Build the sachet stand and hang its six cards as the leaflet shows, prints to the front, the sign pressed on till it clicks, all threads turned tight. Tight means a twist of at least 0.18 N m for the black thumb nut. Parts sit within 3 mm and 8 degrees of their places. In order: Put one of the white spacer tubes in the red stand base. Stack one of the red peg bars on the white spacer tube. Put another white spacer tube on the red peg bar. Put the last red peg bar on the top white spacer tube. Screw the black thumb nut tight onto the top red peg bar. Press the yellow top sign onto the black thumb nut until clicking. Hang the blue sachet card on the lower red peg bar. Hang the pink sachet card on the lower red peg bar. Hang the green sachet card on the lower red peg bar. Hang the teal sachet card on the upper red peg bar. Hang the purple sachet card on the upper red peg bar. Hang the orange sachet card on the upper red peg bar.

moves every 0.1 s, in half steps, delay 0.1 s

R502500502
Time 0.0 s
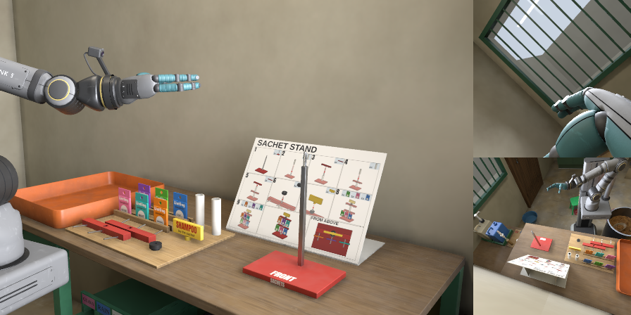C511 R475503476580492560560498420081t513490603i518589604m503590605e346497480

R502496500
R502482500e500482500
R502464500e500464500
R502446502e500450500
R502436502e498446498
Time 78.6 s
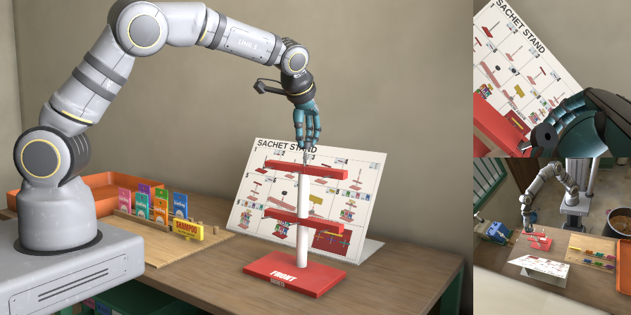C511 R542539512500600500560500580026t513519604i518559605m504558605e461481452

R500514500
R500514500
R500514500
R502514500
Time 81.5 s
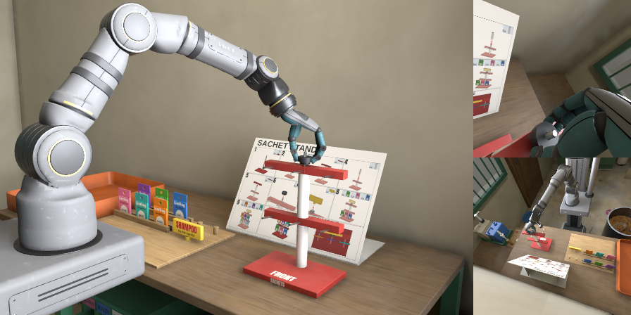C511 R542547512500600501594500467026t513520605i518559605m503558605e453483478

R500502500498570500500
R500502500500548498500
hold
R500502500500510500500
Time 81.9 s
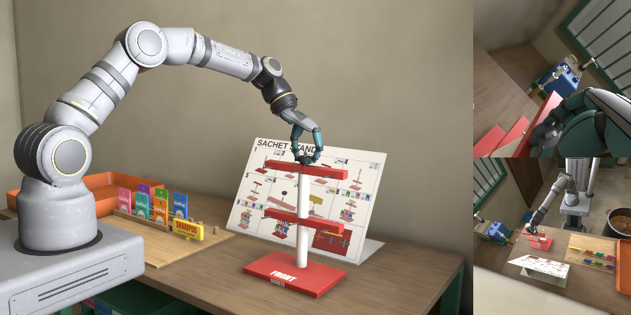C511 R542547512501600501576500435026t513520605i518559605m503558605e456489483

hold
hold
hold
R500502498t501506499i500495499m500497499
R503502496500500502500t499500500i500499500m500499500
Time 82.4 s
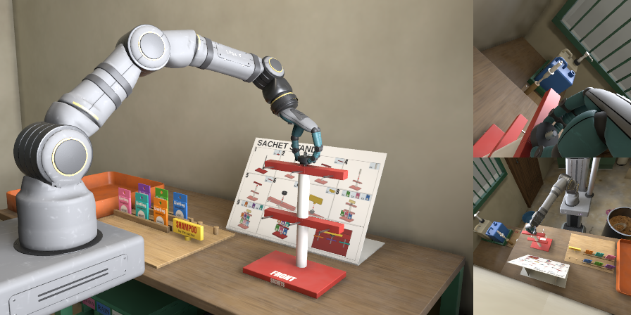C511 R542547512501600501574500433026t513520605i518559605m503558605e456490484

R507502493t500499500i500501500m500501500
R512502490t500499500i500502500m500502500
R516502488t500499500i500503500m500503500
R522502489t500499500i500504500m500504500
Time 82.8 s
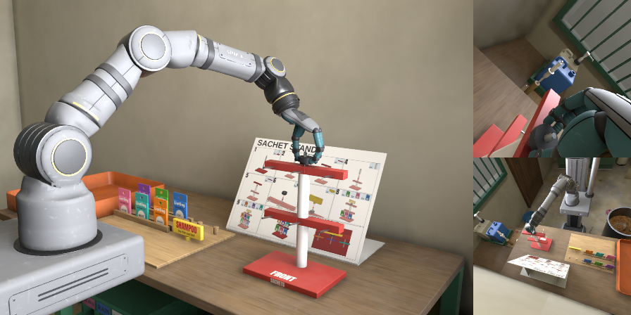C511 R543547511500600501574501433034t512514605i518561605m503560605e457490484

R526502489t500495499i500508500m500508500
R530502490t501492499i500512500m500513500
R530500490t502489499i499514500m500515500
R529500492500498500500t503493499
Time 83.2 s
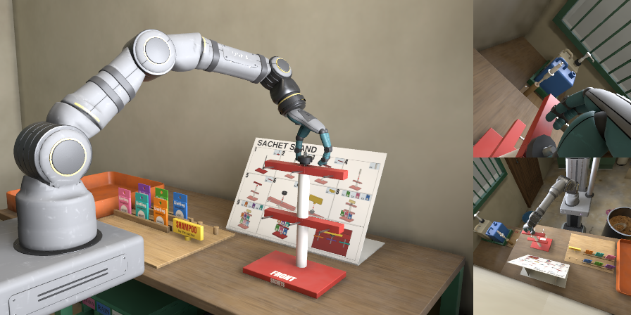C511 R547548510500600501574501433060t511500604i518573606m503573605e460493484

R531498494500490500500
R535498495500480500500t502500500
R533498493500472498500t501503500
R530498488500468498500t499504501
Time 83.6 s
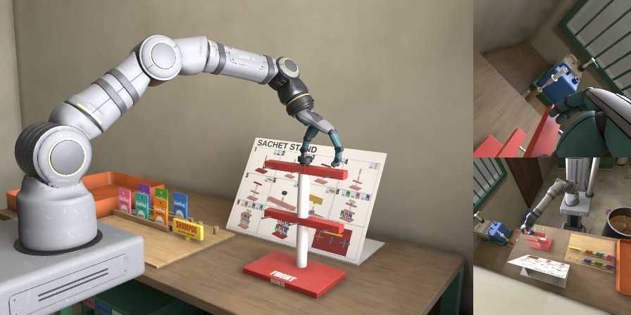C511 R552548510499600500580501440071t516495603i517578606m503578605e463494483

R523498483500468498500t497505501
R515498478500468500500t496506501
R505498477500468500500t493507501
R495500479500466500500t490506500
